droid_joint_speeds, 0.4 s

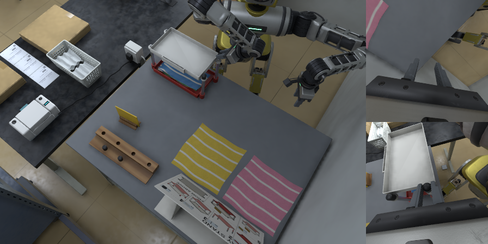R joints 141 3 -119 121 -30 93 20, 201 -122 213, -32 -64 -70, -89 45 0, 20. L joints 109 55 -91 114 106 -99 -30, 385 222 212, 0 0 -100, -100 -1 0, 41. Torso joints 335. Base. Camera 1080 -139 1236, -44 -8 -89, -17 99 -1

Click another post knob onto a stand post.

[-0.02, -0.02, -0.01, 0.01, -0.01, -0.03, 0.01, 1.00, 0.00, 0.00, 0.00, 0.00, 0.00, 0.00, 0.00, 0.63, 0.000, 0.000, 0.000, 0.000]
